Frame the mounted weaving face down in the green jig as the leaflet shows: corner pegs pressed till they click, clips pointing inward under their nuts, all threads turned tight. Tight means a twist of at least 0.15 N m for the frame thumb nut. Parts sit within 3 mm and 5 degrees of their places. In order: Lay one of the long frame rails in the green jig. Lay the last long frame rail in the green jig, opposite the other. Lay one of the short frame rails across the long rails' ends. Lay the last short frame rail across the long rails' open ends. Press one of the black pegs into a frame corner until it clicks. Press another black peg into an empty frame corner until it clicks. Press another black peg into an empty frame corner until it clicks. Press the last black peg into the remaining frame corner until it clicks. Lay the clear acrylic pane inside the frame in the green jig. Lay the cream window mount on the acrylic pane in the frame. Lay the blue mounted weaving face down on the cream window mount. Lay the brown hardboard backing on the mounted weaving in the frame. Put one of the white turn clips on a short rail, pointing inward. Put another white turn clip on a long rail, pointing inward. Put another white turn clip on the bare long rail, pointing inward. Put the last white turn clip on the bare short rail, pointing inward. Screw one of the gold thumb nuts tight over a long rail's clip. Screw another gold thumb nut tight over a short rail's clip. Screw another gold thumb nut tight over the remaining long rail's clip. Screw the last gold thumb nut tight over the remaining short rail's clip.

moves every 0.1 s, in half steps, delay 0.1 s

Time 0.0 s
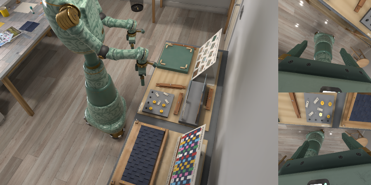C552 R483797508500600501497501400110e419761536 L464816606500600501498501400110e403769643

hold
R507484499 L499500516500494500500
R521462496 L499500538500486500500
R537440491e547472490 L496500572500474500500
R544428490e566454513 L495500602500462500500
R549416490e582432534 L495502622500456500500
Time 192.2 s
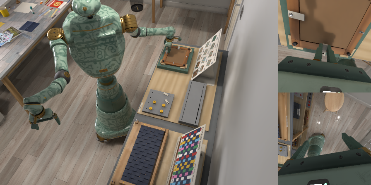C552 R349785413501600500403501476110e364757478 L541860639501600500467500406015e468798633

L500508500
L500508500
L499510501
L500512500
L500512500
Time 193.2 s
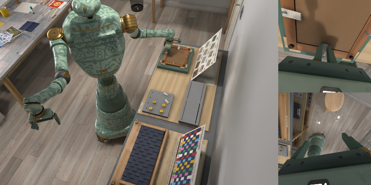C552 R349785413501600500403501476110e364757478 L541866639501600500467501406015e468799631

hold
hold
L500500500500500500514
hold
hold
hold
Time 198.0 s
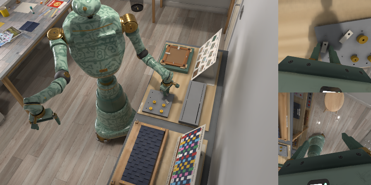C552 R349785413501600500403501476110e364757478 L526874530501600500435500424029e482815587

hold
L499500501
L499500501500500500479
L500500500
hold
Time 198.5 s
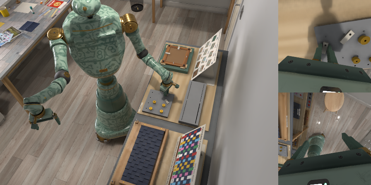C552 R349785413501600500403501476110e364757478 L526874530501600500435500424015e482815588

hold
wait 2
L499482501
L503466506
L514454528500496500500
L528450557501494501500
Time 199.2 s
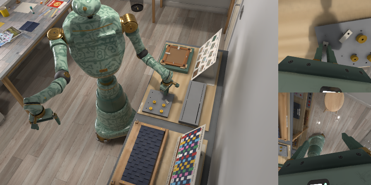C552 R349785413501600500403501476110e364757478 L527870531501600499435500424015e481815589

L543460585501492501500
L553476603501488501500
L557484610500488500500
L557486610500488500500
L555486609500488500500
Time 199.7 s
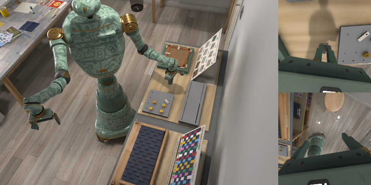C552 R349785413501600500403501476110e364757478 L539862554501600499442500418015e484812603

L557484610500488500500
L557484610501488499500
L555486609503488500500e517478537
L555486609501488501500e518478532
L554486607500488500500e523476531
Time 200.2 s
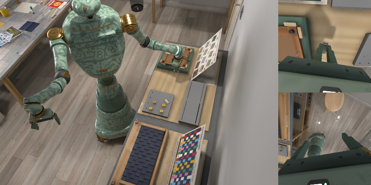C552 R349785413501600500403501476110e364757478 L554858583500600499452499412015e489805615

L555486609501488499500e526472528
L555484609501488499500
L555484609501488499500
L554488607501488499500
L550498600503488500500
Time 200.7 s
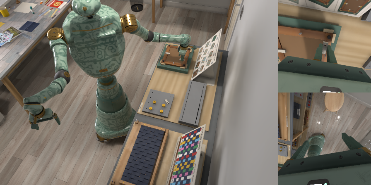C552 R349785413501600500403501476110e364757478 L568854611500600499461499408015e498797621

L544512586503490500500
L527526555501494499500
L510532524
L501522504
hold
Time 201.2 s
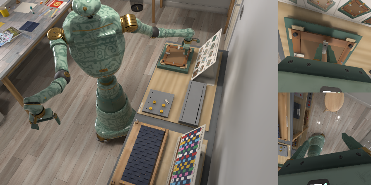C552 R349785413501600500403501476110e364757478 L576859626500600499467499406015e505792621

hold
hold
hold
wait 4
L500502500
L500506500501500499500
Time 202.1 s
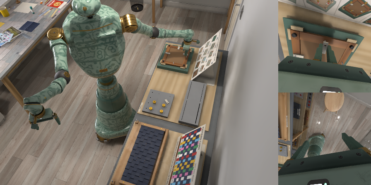C552 R349785413501600500403501476110e364757478 L576859626500600500467500406015e505792621

L500508500503500497500
L500508500
L500508500
L500508500
L499508501
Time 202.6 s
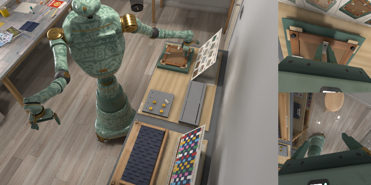C552 R349785413501600500403501476110e364757478 L576861626501600501467501406015e504793620

L499510501
L499514501
L501512501
L500510500
L500510500
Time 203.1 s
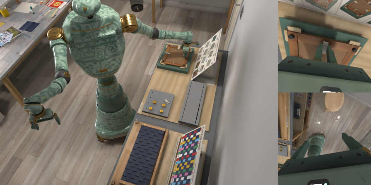C552 R349785413501600500403501476110e364757478 L576864626501600501467501406015e505793619

L500508500
L500506500
hold
hold
L500500500500500500514
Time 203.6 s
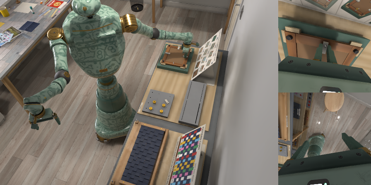C552 R349785413501600500403501476110e364757478 L576866626501600501467501406015e505793619

hold
hold
hold
L499496501
L499482501
L497466497
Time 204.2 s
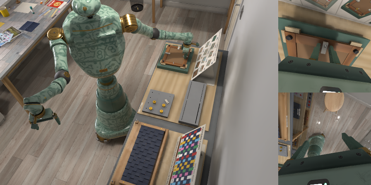C552 R349785413501600500403501476110e364757478 L576865626501600501467501406029e505793619

L487454473500506500500
L474452446499512501500
L462468417499516501500
L452488395499520501500e459536485
L447500386499522501500
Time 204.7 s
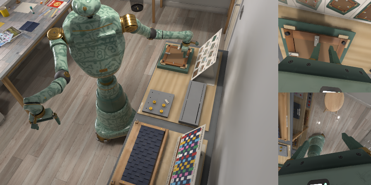C552 R349785413501600500403501476110e364757478 L570855613502600501459501409029e496798620

L447502386499522501500
L449502387499522501500
L447502386499522501500
L446502381499522501500e487524465
L446500384500524503500e493524459
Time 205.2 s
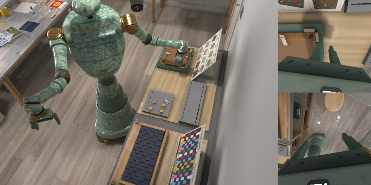C552 R349785413501600500403501476110e364757478 L557856584502600501442502419029e490805614

L446500384499524504500
L446500384499522501500
L447500386499522501500
L447500386499522501500
L449500387499522501500e503518435
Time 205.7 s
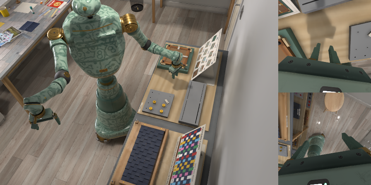C552 R349785413501600500403501476110e364757478 L543856554501600501426501432029e490810602

L449500387499522501500e500516429
L447500386499522501500e500512426
L449502390499522501500e500508426
L453512400499520501500
L459522414497518500500
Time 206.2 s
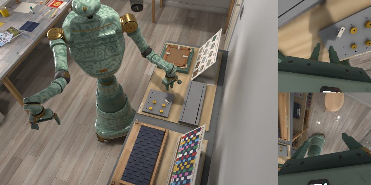C552 R349785413501600500403501476110e364757478 L529857524500600501414500448029e490813582

L474530446
L489534477497504500500
L499522499
L500508503
L500500503500500500500
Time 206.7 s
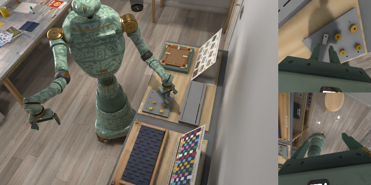C552 R349785413501600500403501476110e364757478 L525864515500600500411500454029e490813578

hold
hold
hold
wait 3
L500508500
L500520500
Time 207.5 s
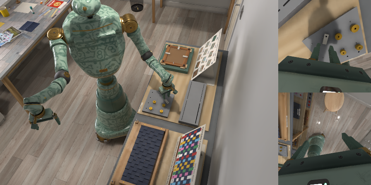C552 R349785413501600500403501476110e364757478 L525864515500600500411500454029e490813578

L500536500
L500544500499500499500
L499538501
L499526501
L500514500
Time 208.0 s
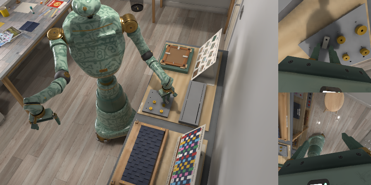C552 R349785413501600500403501476110e364757478 L525873515500600500411500454029e490813579

hold
hold
L500498503500500500479
hold
hold
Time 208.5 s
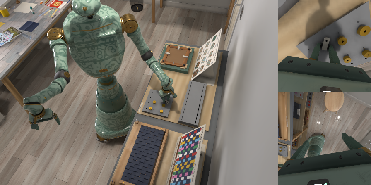C552 R349785413501600500403501476110e364757478 L525875515500600500411500454015e490813579

hold
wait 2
L500482500
L501462507500502500500
L507450535500508500500
L517450571501516499500
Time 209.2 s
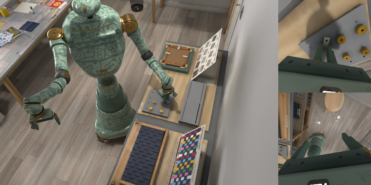C552 R349785413501600500403501476110e364757478 L525869516501600499411500455015e490813582

L527462600500522500500
L530476617501528501500
L533484626501530501500e506472605
L533484626501530501500e499468600
L531484627501528501500e495462599
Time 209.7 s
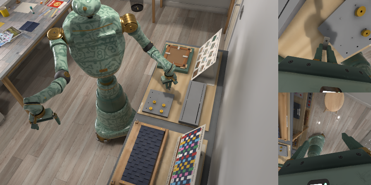C552 R349785413501600500403501476110e364757478 L532861544501600499403500476015e492807608

L530484626503528500500e492458591
L531484627501530499500e485456586
L531484624500530500500e479456575
L531482624500530500500e476458567
L531482624500528500500e476460558
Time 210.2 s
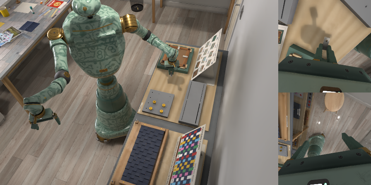C552 R349785413501600500403501476110e364757478 L540857576500600499400500503015e488796629

L531484627501528499500e477462551
L530486626503530500500e480464542
L527494617501528499500e483474531
L524508600500524500500e487486518
L516524564500516500500
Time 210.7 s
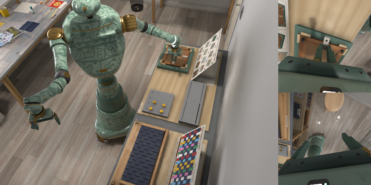C552 R349785413501600500403501476110e364757478 L548854608500600499404500528015e483788639

L507532527
L501524504
hold
hold
hold
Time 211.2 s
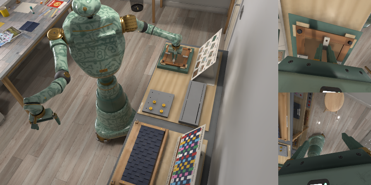C552 R349785413501600500403501476110e364757478 L550859613500600500406500533015e483789638

hold
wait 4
L501502501
L501506501
L501510501
L500510503501500499500
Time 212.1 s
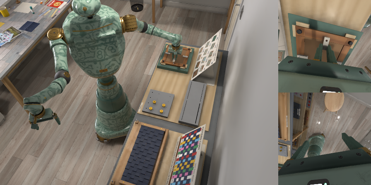C552 R349785413501600500403501476110e364757478 L550860613500600500406500533015e483790637

L500508503
L500508500
L500508500
L500508500
L500510500
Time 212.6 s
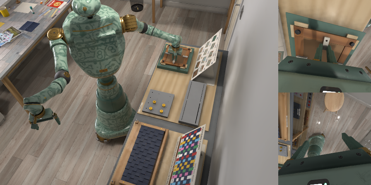C552 R349785413501600500403501476110e364757478 L550862614500600500406500533015e483791636

L500512500
L500512500
L500510500
L499510501
L499508501
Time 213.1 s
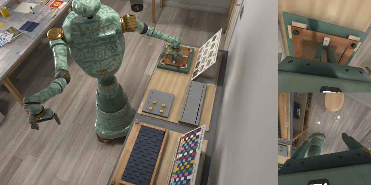C552 R349785413501600500403501476110e364757478 L550865614500600500406500533015e483792635

hold
hold
L501500501
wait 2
L500500500500500500514
hold
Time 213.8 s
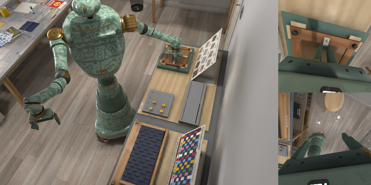C552 R349785413501600500403501476110e364757478 L550866614500600500406500533027e483792635

hold
hold
L500496500
L500482500
L499466499500498500500
L487456476500480500500e492492509
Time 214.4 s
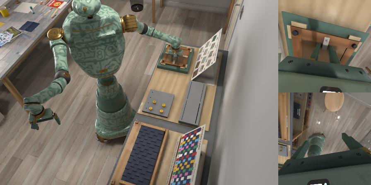C552 R349785413501600500403501476110e364757478 L550864614500600500406500533029e483791637

L474454446500460500500
L463468418500442500500
L456486403499432501503
L453498397499428501500e494534469
L452500395499426501500e494540460
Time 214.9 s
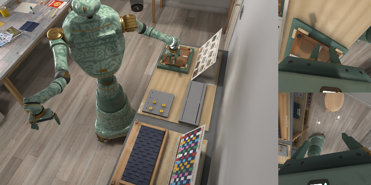C552 R349785413501600500403501476110e364757478 L542856596501600500401501489032e480794634

L453500397499426501500e497540455
L453498397500426503500e498542448
L453498397500428503500e497544441
L453498397500428500503e493544434
L452498395500426500500e487546425
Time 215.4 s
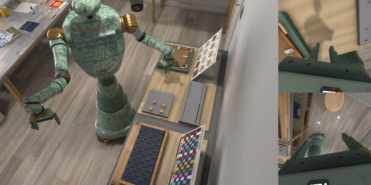C552 R349785413501600500403501476110e364757478 L529856569500600500429500430033e479806619

L450498397500424500500e481546414
L452498398499426501500e473544405
L453498397499428501500
L452498398500428500500
L452498398500426500503
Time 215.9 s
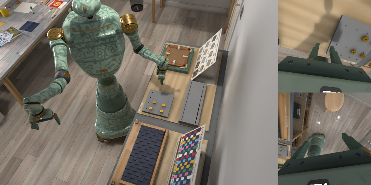C552 R349785413501600500403501476110e364757478 L517856542500600500488500401035e471816594

L452496398500426500500
L452498398500426500500
L453508403500430500500e467494417
L459520414500438500500e491494446
L474530446500460500500e501496476
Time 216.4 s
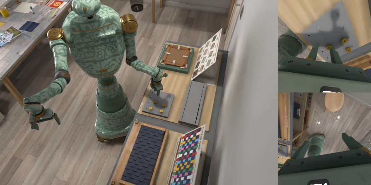C552 R349785413501600500403501476110e364757478 L504857516500600501551501414038e460817570

L490536479497482500500e506500500
L499526496497496500500
hold
hold
hold
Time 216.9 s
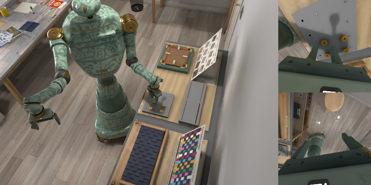C552 R349785413501600500403501476110e364757478 L502863510500600500562500421038e461817569

hold
hold
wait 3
L499508501
L499520501
L500536503501500499500
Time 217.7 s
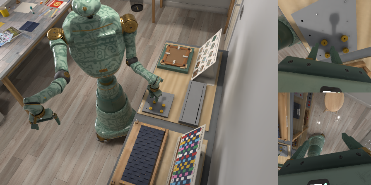C552 R349785413501600500403501476110e364757478 L502864511500600500562500421038e462817570

L500546503
L500540503
L500526500499500499500
L500514500
hold
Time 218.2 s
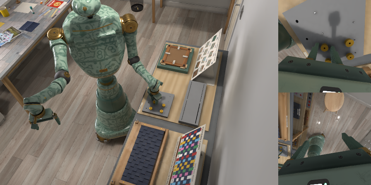C552 R349785413501600500403501476110e364757478 L502873511501600501562500421038e465817573

hold
hold
L499498501500500500477
hold
hold
L500500500
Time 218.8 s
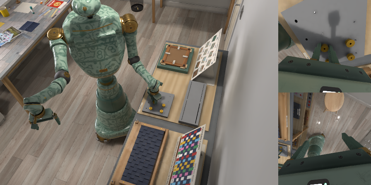C552 R349785413501600500403501476110e364757478 L502874511501600500562500421024e465817573

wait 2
L500480500e500500500
L501462507500498500500
L510452538500486500500
L520452576500472500500e469502534
L527464609500464500500e479502564
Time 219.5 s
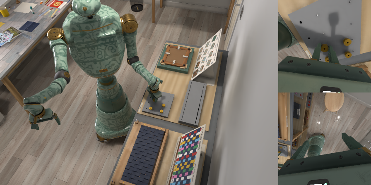C552 R349785413501600500403501476110e364757478 L503866516501600500567499426024e460818576

L531480624501458501500e487500581
L533488629501454501500e487494578
L534488630501454501500e487490578
L534486630501454501500e483486571
L531488627501456499500e487484569
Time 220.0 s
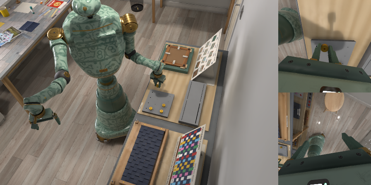C552 R349785413501600500403501476110e364757478 L512860548500600500590499457024e457816597

L531488627501454499500e489482568
L533488631501454501500e490480561
L531486627501456501500
L531488630500454500500
L533488629500454500500
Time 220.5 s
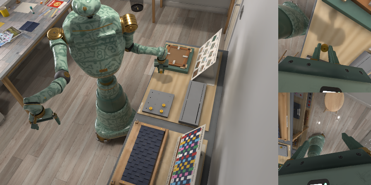C552 R349785413501600500403501476110e364757478 L520857582500600500600500497024e454811612

L531486627503456500500
L533486629503456500500
L533486629500454500500
L533486629500454500500
L530488626501456499500
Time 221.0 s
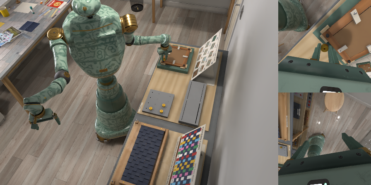C552 R349785413501600500403501476110e364757478 L529853615500600499593501538024e458805623

L529498622503458500500e528484525
L527508606501462499500
L517524568501476499500
L507534530503490500500
L500526506
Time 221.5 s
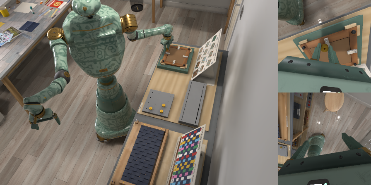C552 R349785413501600500403501476110e364757478 L535856640500600499577501564024e464802627

L499510499
hold
hold
hold
hold
hold
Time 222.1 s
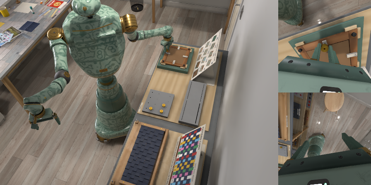C552 R349785413501600500403501476110e364757478 L535858640500600500577500564024e464803627

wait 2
L500502500
L499506501
L499508501501500499500
L499508501
L500508500
L500508500
